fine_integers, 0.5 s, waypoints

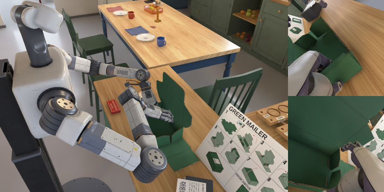R 469 -95 907, 6 -1 -100, 98 -20 6, 96, tips 28 -5 125, 23 127 109, 14 136 107, -12 131 105, -31 125 83. L 509 91 809, 0 0 -100, 4 100 0, 3, tips 17 -40 122, 22 -59 126, 4 -58 125, -12 -60 120, -27 -58 108. Base. Camera 123 -854 1700, 29 74 -60, 93 -38 -2
46862,-9463,90690,23939,19565,632,9600,2825,-460,12471,2252,12661,10910,1391,13598,10727,-1248,13067,10468,-3070,12504,8322,50890,9137,80932,705,31392,-28,305,1737,-4010,12214,2243,-5866,12563,400,-5764,12523,-1194,-6041,12028,-2726,-5797,10845,0,0,0

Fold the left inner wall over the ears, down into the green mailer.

45564,-8003,92131,22314,20197,1776,9600,2763,-476,12454,2100,12973,10641,1565,13209,10940,-1249,13052,10477,-3038,12515,8316,49310,9141,80832,1169,31371,-37,0,1929,-7037,10511,1982,-3498,11476,423,-4632,12006,-1195,-5804,11983,-2731,-5801,10844,0,12,4
